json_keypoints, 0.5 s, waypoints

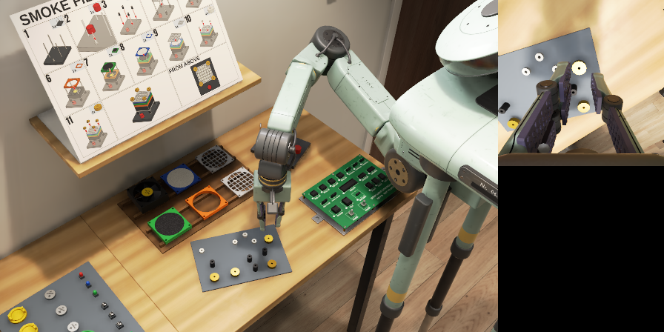R 395 290 83, 0 -1 -100, -64 -77 0, 23. Base. Camera -254 884 1164, 54 -44 -71, -62 -78 1
{"arm": {"points": [395.0, 291.2, 203.1, 408.7, 306.9, 83.0, 381.2, 274.0, 83.2]}, "base": [0.0, 0.0, 0.000]}

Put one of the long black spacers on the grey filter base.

{"arm": {"points": [369.2, 328.6, 174.7, 381.0, 345.9, 54.6, 356.0, 311.1, 54.8]}, "base": [-0.1, 0.0, 0.000]}
